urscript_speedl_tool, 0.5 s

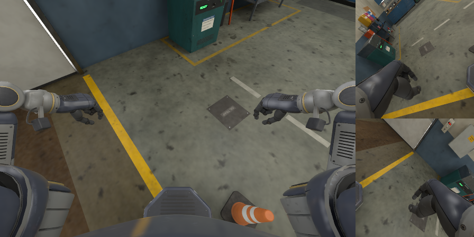R 312 442 281, 1 100 0, -71 0 71, 6, tips 15 32 125, 15 62 125, 7 43 74, -10 40 66, -21 39 59. L -308 444 282, 0 100 0, -71 0 -71, 7, tips 15 -31 124, 16 -63 125, 6 -44 74, -10 -40 66, -22 -39 60. Base. Head 0 57. Camera 654, 0 84 54, 100 0 0

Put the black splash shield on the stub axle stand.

speedl(in_tool([0.000, 0.001, 0.000, 0.00, 0.00, 0.00]), a=5) # right
rq_move(238) # right
set_thumb([0.000, 0.000, 0.000]) # right
set_index([0.000, 0.000, 0.000]) # right
set_middle([0.000, 0.000, 0.000]) # right
set_ring([0.000, 0.000, 0.000]) # right
set_little([0.000, 0.000, 0.000]) # right
speedl(in_tool([-0.001, 0.000, 0.001, 0.00, 0.00, 0.00]), a=5) # left
rq_move(236) # left
set_thumb([0.000, 0.000, 0.000]) # left
set_index([0.000, 0.000, 0.000]) # left
set_middle([0.000, 0.000, 0.000]) # left
set_ring([0.000, 0.000, 0.000]) # left
set_little([0.000, 0.000, 0.000]) # left
set_base([0.272, 0.005, -0.402])
set_head([0.00, 0.00])
